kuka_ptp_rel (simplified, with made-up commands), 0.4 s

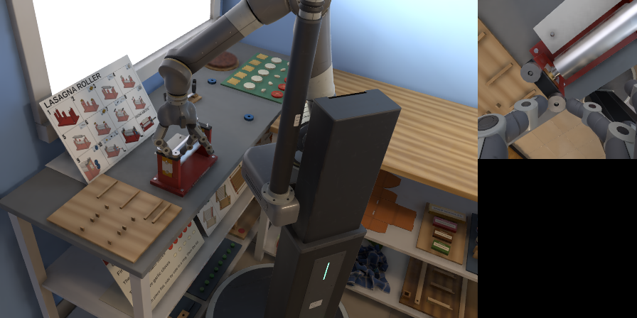R joints -66 6 -5 127 -13 54 136, 244 353 1031, 0 2 -100, 1 -100 -2, 23, tips 0 -25 176, 30 95 176, 0 21 178, -30 102 174. Torso joints 779. Base. Camera -822 657 1870, 71 -35 -62, -38 -92 8

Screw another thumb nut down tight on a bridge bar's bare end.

PTP_REL {A1 3.75, A2 0.48, A3 3.52, A4 -0.81, A5 -0.24, A6 1.20, A7 -42.02}
GRIP(31.6)
SET_thumb({thumb_x 0.0, thumb_y -2.9, thumb_z 0.1})
SET_index({index_x 0.0, index_y 16.0, index_z -8.8})
SET_middle({middle_x 0.0, middle_y 2.7, middle_z 0.0})
SET_ring({ring_x 0.0, ring_y 11.3, ring_z -7.1})
